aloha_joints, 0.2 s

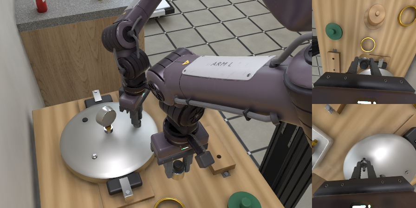R joints 53 12 -83 66 -71 -32 -15, 445 -19 86, 0 0 -100, 46 89 0, 17. L joints 90 55 -125 117 -58 -15 -105, 358 236 182, 0 0 -100, 96 29 0, 33. Torso joints 945. Base. Camera 437 628 779, -6 -71 -70, -100 8 0
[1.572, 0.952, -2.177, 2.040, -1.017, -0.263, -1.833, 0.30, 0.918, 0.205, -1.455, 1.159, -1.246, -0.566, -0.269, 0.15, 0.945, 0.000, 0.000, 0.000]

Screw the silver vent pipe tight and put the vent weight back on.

[1.573, 0.952, -2.177, 2.040, -1.018, -0.262, -1.832, 0.00, 0.855, 0.197, -1.344, 1.139, -1.279, -0.652, 0.140, 0.00, 0.946, 0.000, 0.000, 0.000]
